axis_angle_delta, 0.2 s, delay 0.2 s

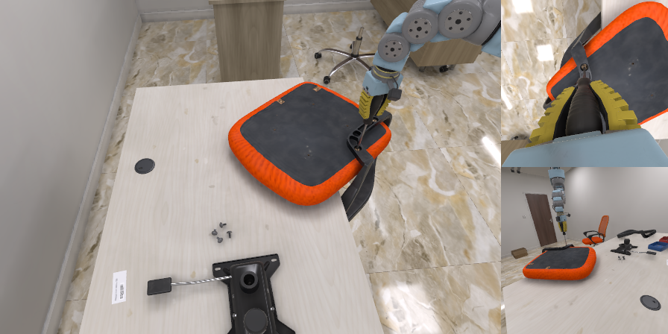R 795 -67 242, 0 1 -100, 77 64 0, 17. Base. Camera 839 695 854, 26 -57 -78, -92 -39 -2

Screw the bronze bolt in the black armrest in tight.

position: -0.1 0.0 -0.2; rotation: -0.01 -0.01 -1.00 30.0; gripper: 0.4
base: 0.0 0.0 0.0
